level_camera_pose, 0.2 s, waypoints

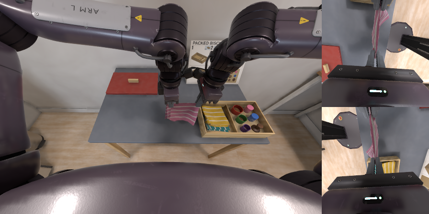R 161 369 266, -7 100 0, 0 0 100, 3. L 44 372 266, 9 100 0, 0 0 -100, 6. Base. Head 0 56. Camera 624, 0 83 56, 100 0 0
R540592317493600500500500600003 L511593317509600500500500400006 B500500500 E500500

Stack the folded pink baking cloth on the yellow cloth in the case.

R541592317492600499500501600004 L512593317508600499500499400006 B497410501 E498499
